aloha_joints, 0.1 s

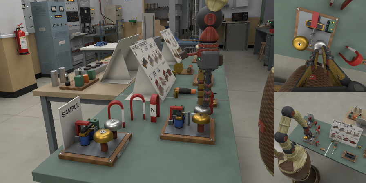R joints 4 0 43 119 -2 17 168, 384 -25 101, 1 -1 -100, 19 -98 1, 13. Torso joints 319. Base. Camera 444 798 400, 21 -93 -31, -98 -20 -5
[0.066, 0.001, 0.745, 2.083, -0.037, 0.299, 2.924, 0.10, 0.319, 0.000, 0.000, 0.000]

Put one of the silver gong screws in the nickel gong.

[0.067, 0.001, 0.743, 2.082, -0.036, 0.302, 2.921, 0.17, 0.319, 0.000, 0.000, 0.000]
